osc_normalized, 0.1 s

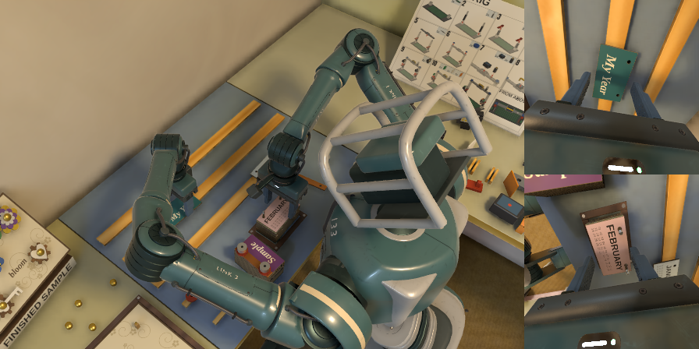R 298 -20 80, 1 0 -100, 100 1 1, 60. L 519 110 42, 0 1 -100, 100 -6 0, 68. Base. Camera -52 549 1055, 36 -50 -79, -79 -61 3

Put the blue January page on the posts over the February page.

[0.019, -0.012, 0.056, 0.000, 0.000, 0.000, -0.28, 0.000, 0.000, 0.000, 0.000, 0.000, 0.000, -0.24, 0.000, 0.000, 0.000]
